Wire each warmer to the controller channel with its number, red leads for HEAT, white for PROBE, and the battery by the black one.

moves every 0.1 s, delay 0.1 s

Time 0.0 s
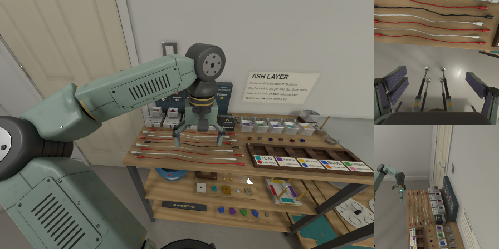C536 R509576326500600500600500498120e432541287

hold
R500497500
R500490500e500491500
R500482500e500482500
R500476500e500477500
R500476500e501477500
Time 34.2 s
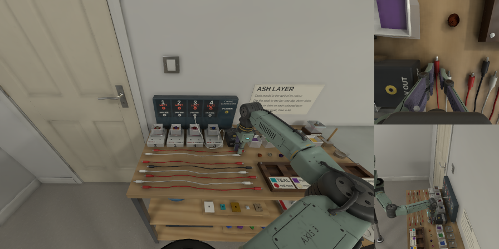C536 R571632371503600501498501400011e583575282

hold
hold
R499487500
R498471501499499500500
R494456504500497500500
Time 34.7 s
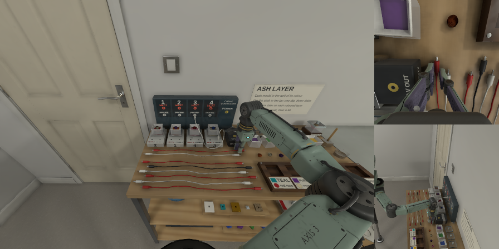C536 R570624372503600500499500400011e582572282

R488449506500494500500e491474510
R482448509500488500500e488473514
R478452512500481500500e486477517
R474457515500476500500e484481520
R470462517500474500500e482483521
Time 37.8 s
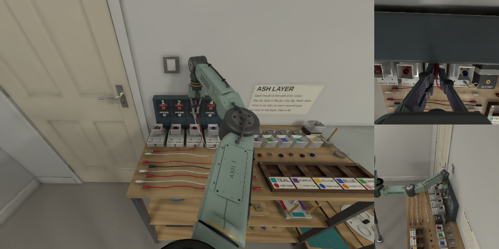C536 R512593412500600507600500501011e536559325

R500500506
R500500508
R500500509
R500500509
R500500508
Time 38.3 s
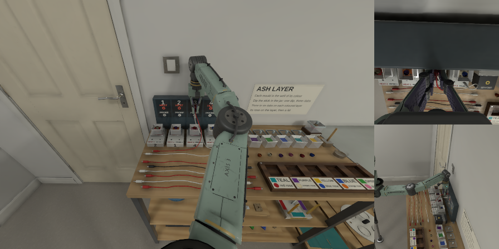C536 R512593415500600506600500501010e531559327

hold
hold
R500500503
R500500501
R500500499
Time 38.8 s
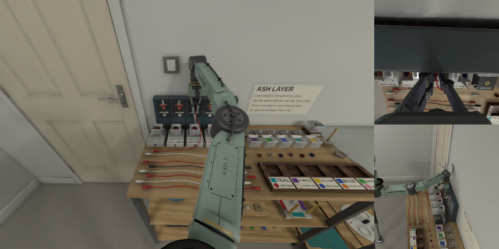C536 R512593415500600506600500501010e532559327

R500500498
hold
hold
R499500498499500500510
hold
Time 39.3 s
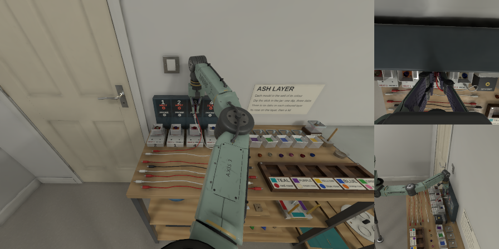C536 R512593414500600508600500501012e533559326

hold
R501500500
hold
hold
hold
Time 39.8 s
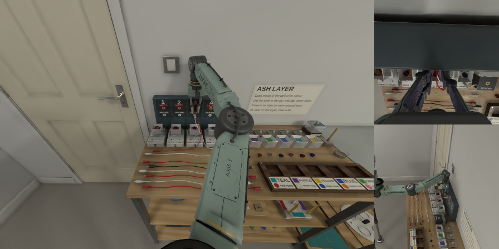C536 R512593414500600507600500501021e533559326

R499486496500500500497e499489497
R499472489
R496462475
R491464462500498500500
R484474456499491500500e529487479
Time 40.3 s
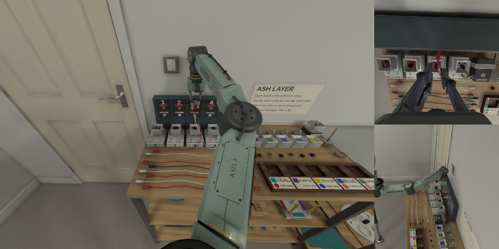C536 R509578402500600508600500503018e539552321

R478485454498483499500e525492482
R473495457498475499500e519499488
R469503462498470499500e513504493
R467509469498469500500e506507499
R465512473498469500500e501509504
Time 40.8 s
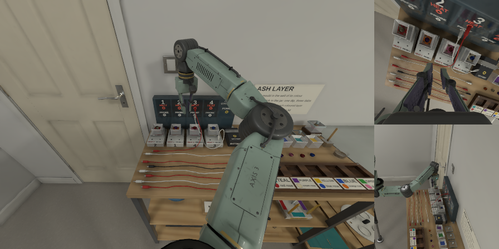C536 R494578382499600506587498549018e548551315

R463515476498467500500e497504504
R462518480498468499500e493499504
R462521484498469499500e489504509
R460524487499469500500e487512513
R461528490499470501500e486517515
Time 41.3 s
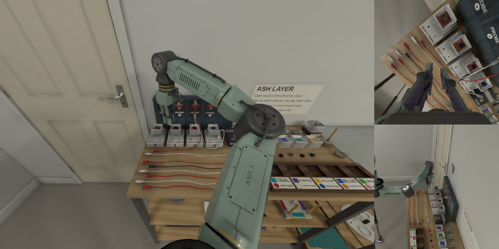C536 R474589373498600503547498588018e545554319

R461532492499471501500e484521516
R463538495499472500500e482522516
R468541498499476500500e484523514
R475542499500481501500e489524511
R483541499500487501500e495523507
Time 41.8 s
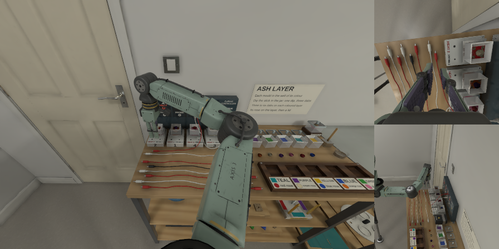C536 R458607371497600501507500600018e536565326

R491535500500493501500e498518504
R496523501
R499512500
hold
hold
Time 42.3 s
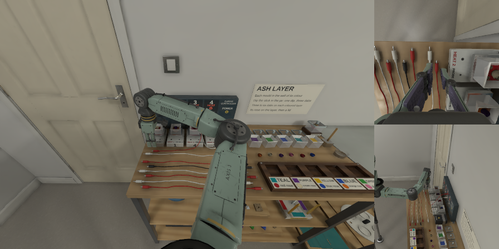C536 R456618371496600500501500600018e536571327

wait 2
R505506500
R510512500
R513519500500499500500
R511522500
R507523500
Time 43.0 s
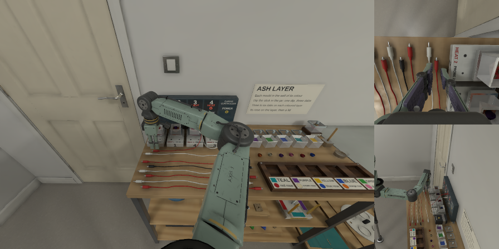C536 R460624371496600500500500600018e540575326

R503520500
R501514500
R500509500e500500500
R500505500e500499500
hold
